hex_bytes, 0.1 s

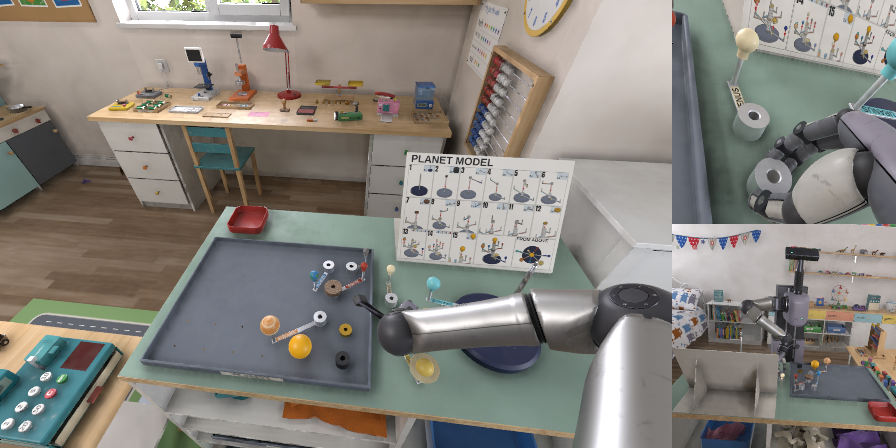R 131 619 374, -23 93 29, 79 0 62, 22, tips 13 21 104, 20 55 105, 5 56 105, -8 36 47. Base. Head -8 41. Camera 1437, 0 66 76, 100 0 0

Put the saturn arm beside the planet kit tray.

800800800800800800B607F679E80D80F83E80E80183C80D800800800800800800800800
